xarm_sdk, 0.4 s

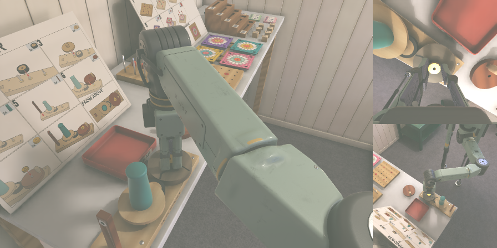R 750 -164 62, 0 0 -100, 24 -97 0, 28. Camera 693 228 485, 4 -76 -64, -100 -6 1
arm.set_servo_cartesian([750.1, -163.9, 62.5, 179.9, 0.0, 13.7])
arm.set_gripper_position(196)

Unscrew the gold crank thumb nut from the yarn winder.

arm.set_servo_cartesian([750.9, -163.1, 62.4, 179.9, 0.0, 52.4])
arm.set_gripper_position(116)
